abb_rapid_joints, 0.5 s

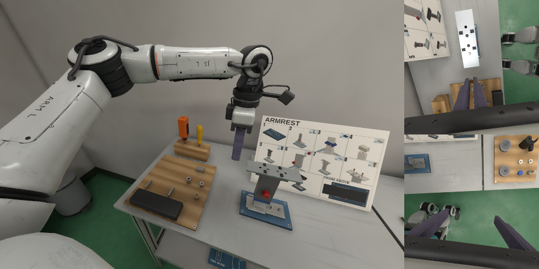R joints -8 115 31 111 -58 100 -148, 343 -375 271, 0 0 -100, 0 -100 0, 128. L joints 119 24 -105 84 -64 91 -22, 487 112 218, 0 0 -100, -98 -20 0, 10. Torso joints 316. Base. Head 30 32. Camera 148 44 497, 74 42 -53, 49 -87 0
T_ROB_R: MoveAbsJ [-7.6,115.3,30.6,110.9,-58.3,99.7,-147.7], vmax, fine, tool0;
T_ROB_R: g_MoveTo 128.0;
T_ROB_L: MoveAbsJ [118.7,24.4,-105.0,84.4,-64.2,90.6,-22.1], vmax, fine, tool0;
T_ROB_L: g_MoveTo 9.6;
Set_torso [316.2];
Set_base [0.0,0.0,0.0];
Set_head [29.6,31.9];

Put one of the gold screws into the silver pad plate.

T_ROB_R: MoveAbsJ [-7.6,115.4,30.7,111.0,-58.3,99.7,-147.6], vmax, fine, tool0;
T_ROB_L: MoveAbsJ [118.1,11.5,-102.1,72.1,-62.3,93.0,-20.3], vmax, fine, tool0;
T_ROB_L: g_MoveTo 0.2;
Set_head [29.4,32.0];
